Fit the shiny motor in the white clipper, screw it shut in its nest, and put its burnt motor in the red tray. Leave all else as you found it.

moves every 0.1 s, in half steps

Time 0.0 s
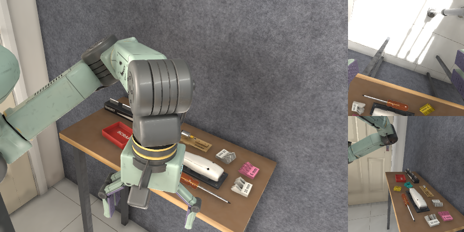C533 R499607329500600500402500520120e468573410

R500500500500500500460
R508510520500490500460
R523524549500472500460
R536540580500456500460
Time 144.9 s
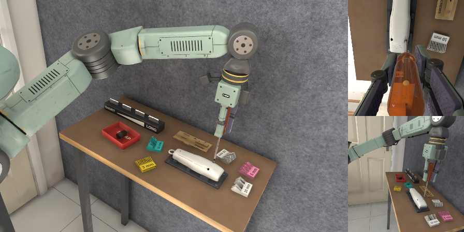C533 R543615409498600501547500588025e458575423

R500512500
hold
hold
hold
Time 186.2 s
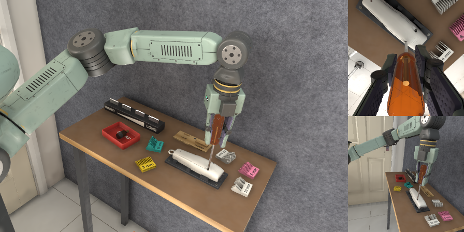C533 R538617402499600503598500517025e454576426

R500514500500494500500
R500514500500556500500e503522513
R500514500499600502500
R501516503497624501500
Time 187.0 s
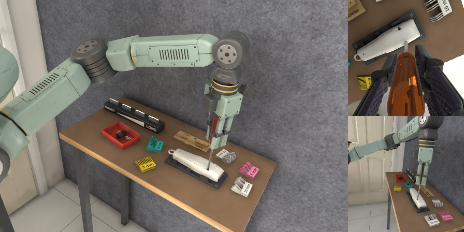C533 R538617402502600502539501408025e455582430

R502514501497628501500
R502516501498628499500
R502516501498630499500
R503516499500628500500e502512505
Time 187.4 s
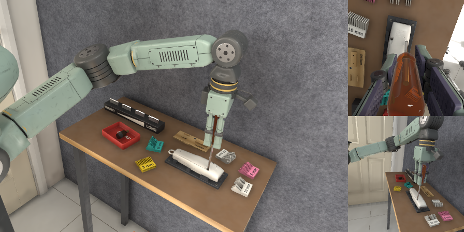C533 R538618402503600499453501412025e456587431

R503516499500630500500e501504503
R503516499500628500500
R502516501497630501500e502508501
R502516501497630501500e502506501
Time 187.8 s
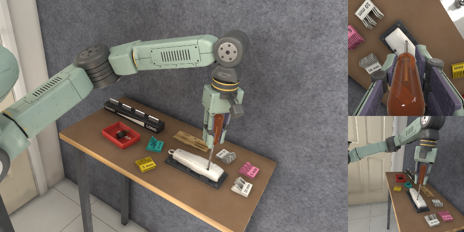C533 R538618402501600498402501481025e457586430

R503516499497630501500e504510500
R501516498499630502500e508506497
R501516498499630502500e504500497
R500516500497630501500e504506500
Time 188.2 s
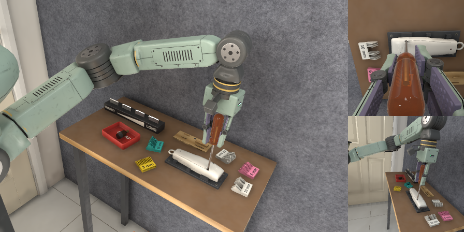C533 R538618402499600499424500565025e457586429

R500516500497628501500
R500516500497630501500e504504500
R501516498499622502500e501498498
R503514499499582502500
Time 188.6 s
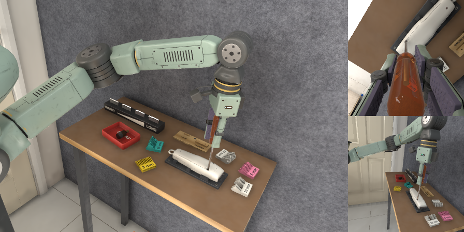C533 R538618402498600501498499600025e458585429

hold
R502514501497508501500
R500514500
R500514500497496501500
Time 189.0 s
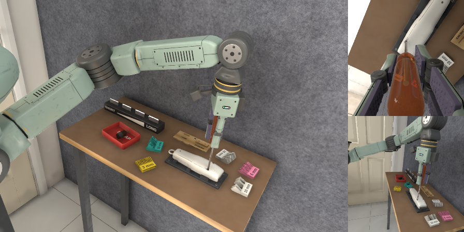C533 R538618402498600500503500600025e458585429

R500508500497456501500
R500502500497412501500
R500500500497388501500
R500500500497382501500
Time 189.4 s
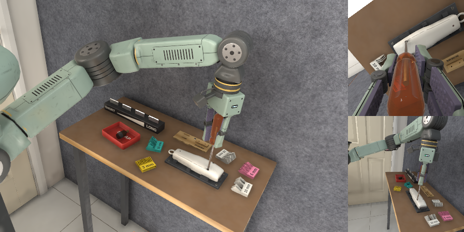C533 R538618402498600499446500584025e457584429

R500500500497378501500
R500500500500380500500
R501500498500380500500
R501500498500382500500
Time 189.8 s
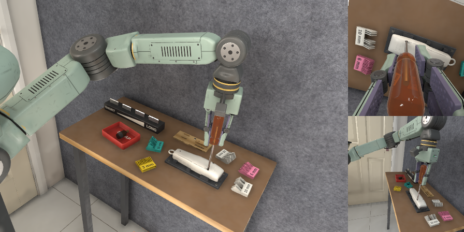C533 R538618402500600498401500514025e454579428

R500500500498380499500
R500500500498382499500e492492503
R500500500498382499500
R500500500498380499500e500504504
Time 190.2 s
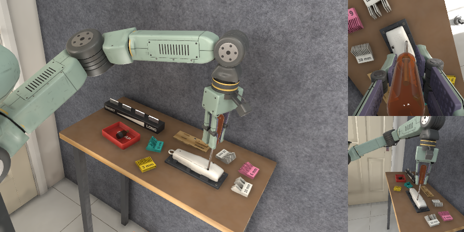C533 R538618402502600499424501435025e453576428

R500500500498382499500
R500500500498382499500e501504503
R501500498498380499500e502504501
R501500498500380500500
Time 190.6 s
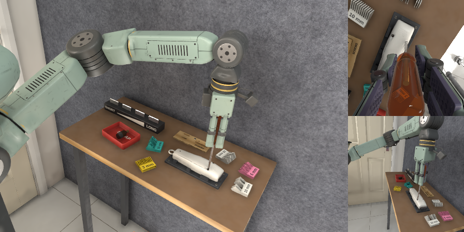C533 R538617402503600501498501400025e452577429

R500502500500382500500e504500497
R500500500498382499500
R500502500498382499500e503500499
R500500500498380499500e507504499
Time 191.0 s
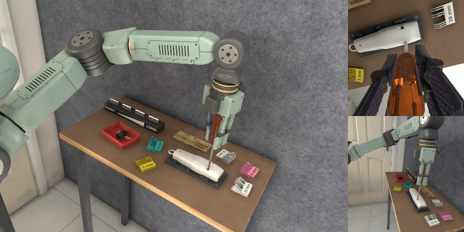C533 R538618402502600502574500433025e453576428

R500500500500384500500
R500500500500382500500e505498494
R500500500500380500500e506502496
R500502500500390500500
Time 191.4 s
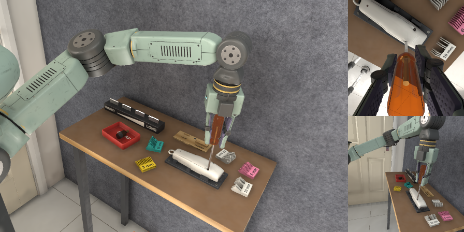C533 R538618402500600503599500510025e454576427

R500508500500434500500
R500514500500494500500
R500514500499556502500
R502514501499600502500
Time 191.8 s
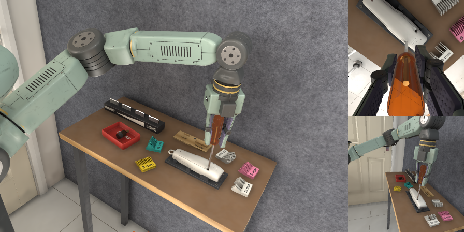C533 R538618402500600503600500504025e454576427

R502514501499624502500
R500514500497630501500
R499514502498630499500
R500514500498630499500
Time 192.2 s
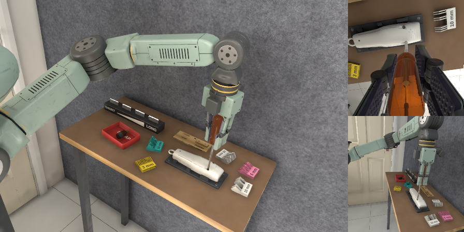C533 R538618402502600502566500425025e454580429

R502514501499630502500
R502514501499630502500
R502514501497630501500
R502514501498628499500
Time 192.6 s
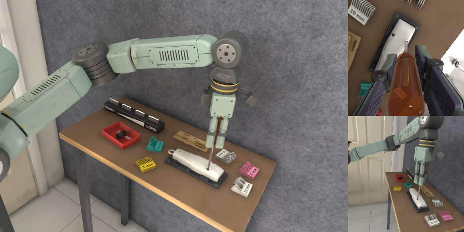C533 R538618402503600500482501402025e455585431

R503514499500630500500
R503514499500628500500e501510503
R503514499499632502500e497502501
R502514501497628501500
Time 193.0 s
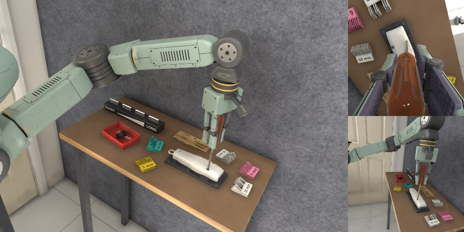C533 R538618402502600499412501452025e456586431

R500514500497628501500e504510502
R500514500497630501500e502504501
R501514498499630502500e503506499
R501516498499630502500e507510499
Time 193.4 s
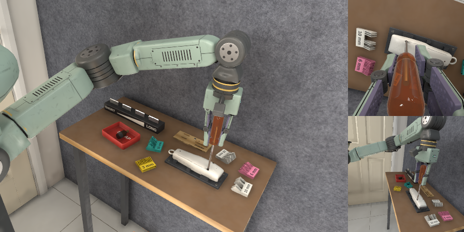C533 R538618402500600498408500538025e457586430

R501514498499628502500e504502497
R500514500497630501500e503504499
R500514500497632501500
R500516500499622502500
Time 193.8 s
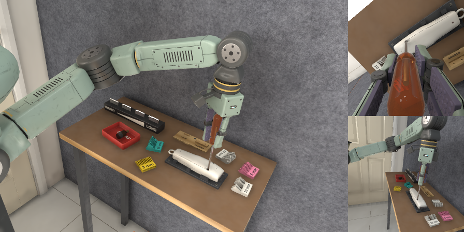C533 R538618402499600499471500596025e458586429

R501516498499582502500
hold
R502514501
hold
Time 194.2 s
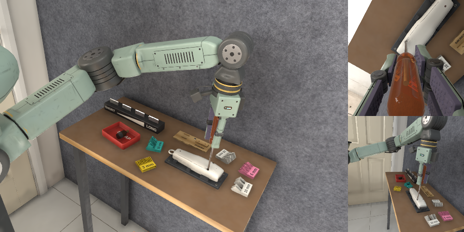C533 R538618402498600500495500600025e459587429

hold
R500508500497456501500
R500502500497410501500
R500500500497386501500
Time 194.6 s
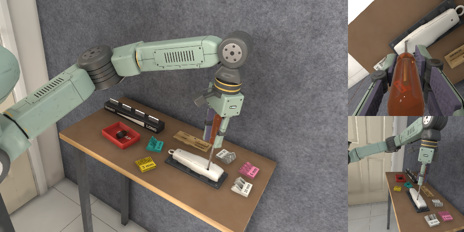C533 R538618402498600499456500590025e458586429

R500500500498380499500
R500500500500380500500
R500500500497382501500
R500500500497380501500
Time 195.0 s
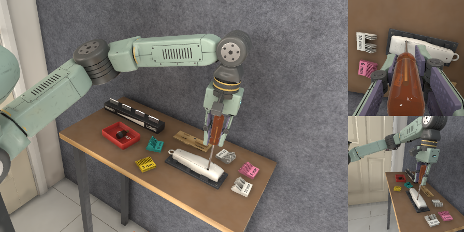C533 R538618402500600497403500526025e456583429

R501500498498382499500
R499500497500382500500
R501500498500380500500
R500500500498380499500
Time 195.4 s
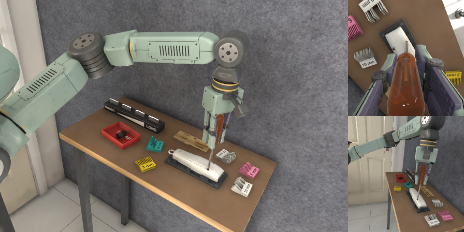C533 R538618402502600499416501445025e453578429

R500500500498382499500e495494502
R500500500498380499500
R500500500498380499500e505506503
R500500500498384499500
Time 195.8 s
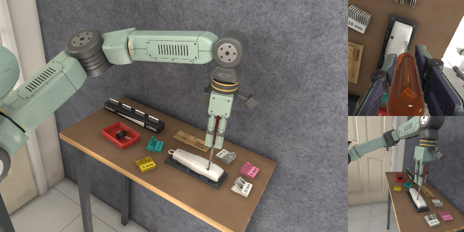C533 R538618402503600500485500401025e452577428

R501502498500380500500e502498496
R501500498500378500500e505504498
R501500498500382500500
R500500500498382499500e504500497
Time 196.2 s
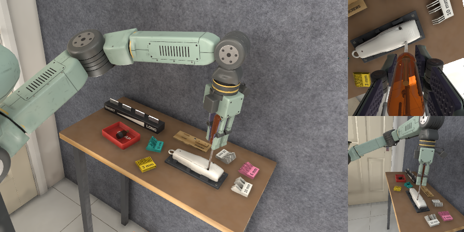C533 R538618402501600502565501424025e453577428

R500500500498380499500e504500497
R500500500498382499500
R500500500500380500500e503494495
R500500500500382500500e506502496
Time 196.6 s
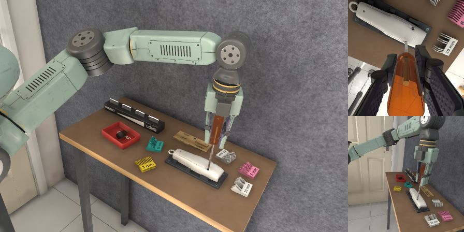C533 R538618402500600503600500498025e454575427

R500502500500390500500
R500508500500434500500
R500514500500492500500
R500514500499556502500
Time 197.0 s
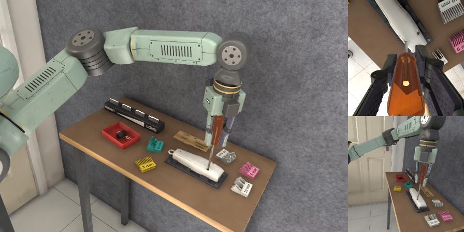C533 R538618402499600503596500529025e454575426

R502514501499600502500
R502514501499624502500
R500514500498630499500
R499514502498630499500
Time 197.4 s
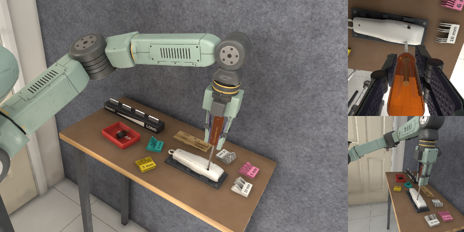C533 R538618402501600503586500449025e455579428

R502514501497632501500
R502514501499630502500
R502514501500630500500
R502514501498628499500
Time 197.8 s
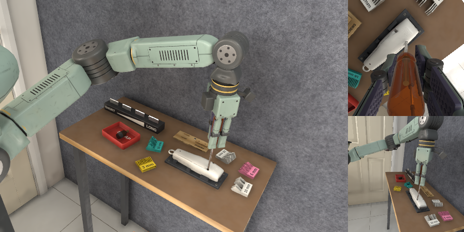C533 R538618402503600502513501401025e455583430

R502514501497628501500
R502514501497628501500
R501514498498628499500e504518506
R501514498498630499500e498504504
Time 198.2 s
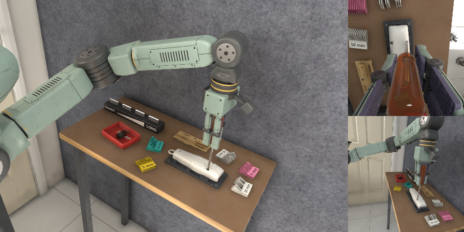C533 R538618402503600499431501428025e456587431

R503514499499630502500e503504499
R503514499499628502500e506514501
R503514499497630501500e503504499
R500514500497628501500e502504501
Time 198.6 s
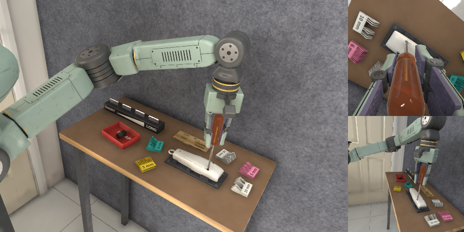C533 R538618402500600498400500508025e457586430

R500516500497630501500e506514501
R501516498499630502500e504502497
R500514500499630502500e504502497
R500514500497632501500e506510501
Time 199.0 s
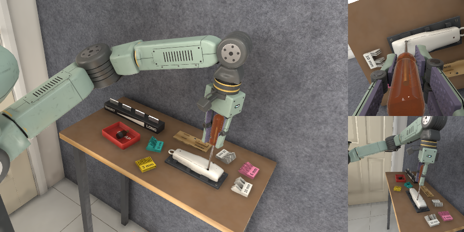C533 R538618402499600499444500583025e457586429

R500516500497622501500
R501516498499580502500
R501514498499534502500
hold
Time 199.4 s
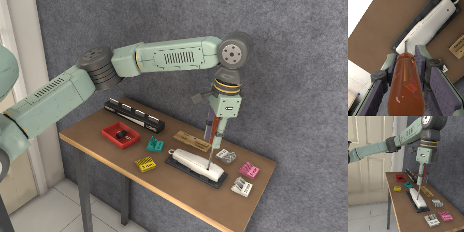C533 R538618402498600500486499599025e459587429

hold
R500508500497456501500
R500502500497408501500
R502500501497386501500
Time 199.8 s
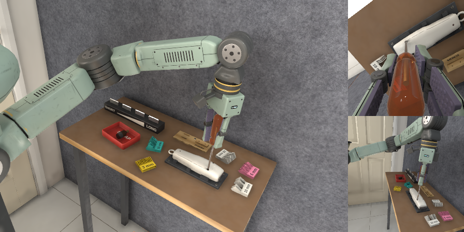C533 R538618402498600499447500585025e458586429

R500500500497384501500
R500500500498382499500
R500500500500382500500
R500500500499380502500
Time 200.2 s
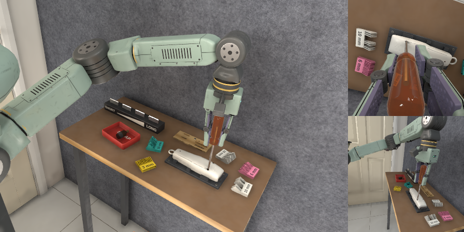C533 R538618402500600498402500518025e456583429

R501500498500380500500
R498500499498382499500
R500500500498382499500
R500500500498380499500e490484497
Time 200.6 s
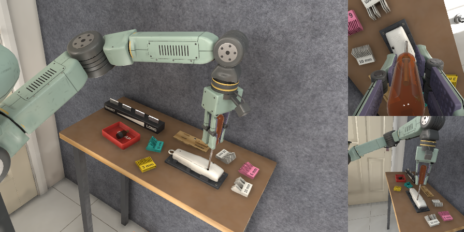C533 R538618402502600498422500438025e453578429

R501500498500382500500e496494498
R501500498500382500500
R500500500498382499500e501504503
R500500500498382499500
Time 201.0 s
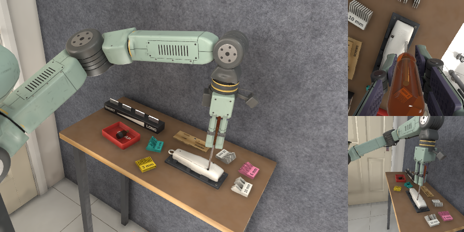C533 R538618402503600500494501400025e452576428

R500502500498380499500e504504500
R501500498498380499500e505502498
R501500498500380500500
R500500500498380499500e508502497
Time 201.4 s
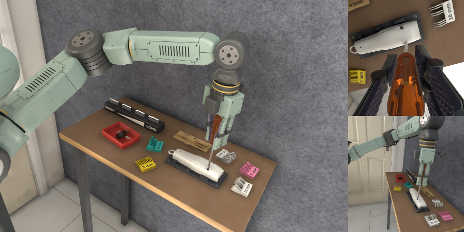C533 R538618402501600502571501430025e453576427

R500500500498382499500
R500502500498384499500
R501500498500382500500e506500496
R501500498500380500500
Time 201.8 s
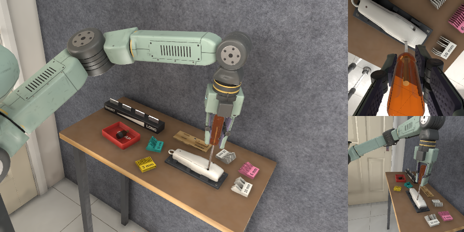C533 R538618402500600503600500507025e454575427

R502502501499392502500
R500508500498436499500e501498498
R500514500500492500500
R500514500498556499500
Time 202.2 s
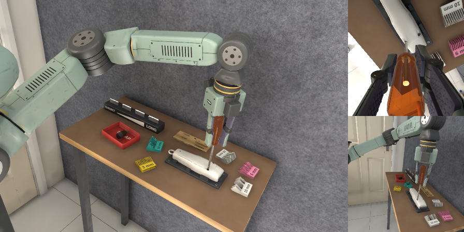C533 R538618402499600503593500538025e454575426

R499514502497600501500
R500514500498622499500
R500514500500626500500
R502514501500630500500
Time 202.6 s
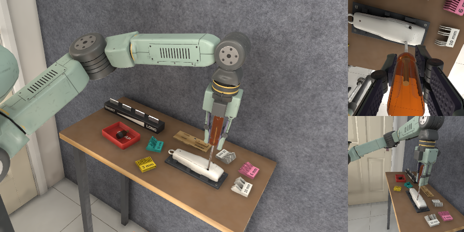C533 R538618402501600503590500457025e454579428

R502514501499632502500
R502514501497630501500
R502514501498632499500
R502514501498630499500
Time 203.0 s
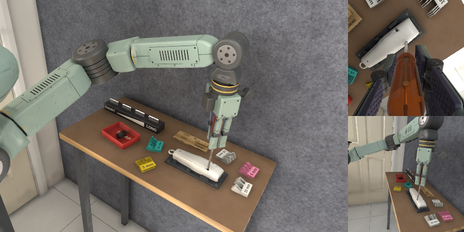C533 R538618402502600501523501403025e455583430

R502514501498628499500
R502514501498632499500
R503514499498632499500
R503514499498628499500e498504504
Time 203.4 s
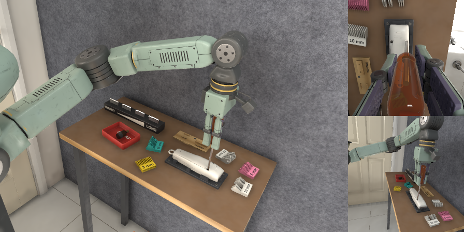C533 R538618402502600499438501422025e456587431

R503514499497626501500
R503514499497630501500
R501514498498630499500e504504500
R501514498498632499500
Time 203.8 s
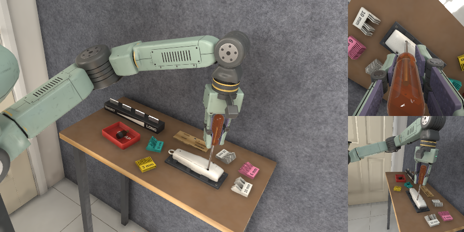C533 R538618402501600498400501499025e457587430

R500514500497630501500
R503514499497632501500e506500496
R503514499497630501500e502494496
R501514498497630501500
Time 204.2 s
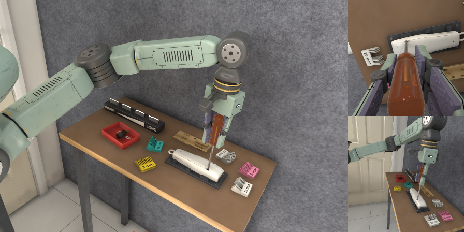C533 R538618402499600499437500577025e457586429

R501514498499622502500
R500514500497580501500
R500514500497534501500
hold
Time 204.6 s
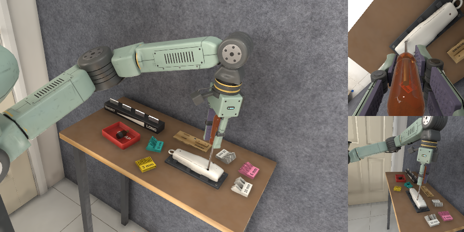C533 R538618402498600500478500598025e459587429

hold
R500508500497454501500
R500502500497404501500
R500500500497382501500
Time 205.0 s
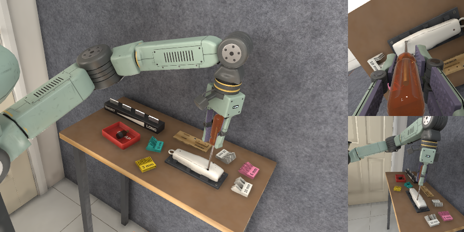C533 R538618402498600498439500580025e458586429

R500500500497378501500
R500500500498376499500
R500500500500376500500
R501500498500376500500
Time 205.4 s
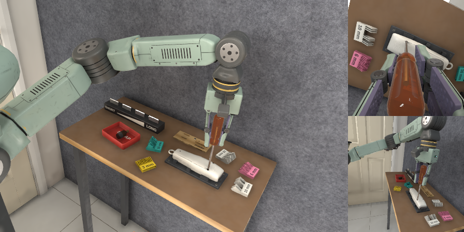C533 R538618402500600498400500505025e455582429

R501500498498376499500
R500500500498378499500
R500500500498378499500
R500500500498376499500e494490499
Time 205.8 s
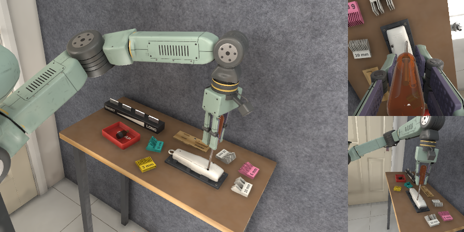C533 R538618402502600499433500426025e453577429

R501500498498376499500
R501500498498378499500e502502501
R501500498500374500500e503500499
R500502500500378500500e503502499
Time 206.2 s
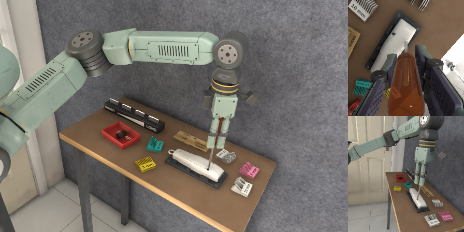C533 R538618402502600501514501401025e453577428

R500502500498386499500e504506502
R500508500498434499500
R500516500498488499500
R500516500498544499500
